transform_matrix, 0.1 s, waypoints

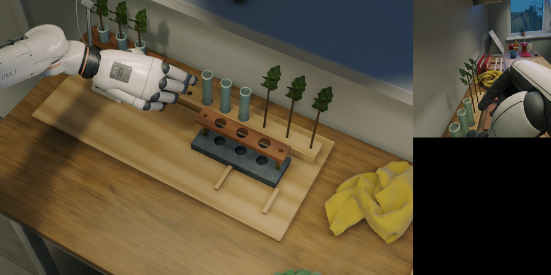R 667 -314 192, 58 -44 -69, -39 -89 24, 24, tips 21 35 176, 22 98 178, 8 62 106, -14 57 94, -30 55 85. Camera -172 -603 1194, 56 15 -81, 26 -97 0
matrix: 0.718 -0.387 0.578 0.667 -0.125 -0.889 -0.440 -0.314 0.685 0.244 -0.687 0.192; gripper: 0.024; thumb: 0.021 0.035 0.176; index: 0.022 0.098 0.178; middle: 0.008 0.062 0.106; ring: -0.014 0.057 0.094; little: -0.030 0.055 0.085

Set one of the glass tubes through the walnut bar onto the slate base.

matrix: 0.600 -0.571 0.559 0.679 -0.272 -0.804 -0.529 -0.312 0.752 0.165 -0.638 0.184; gripper: 0.023; index: 0.021 0.098 0.178; middle: 0.009 0.062 0.105; little: -0.029 0.056 0.085
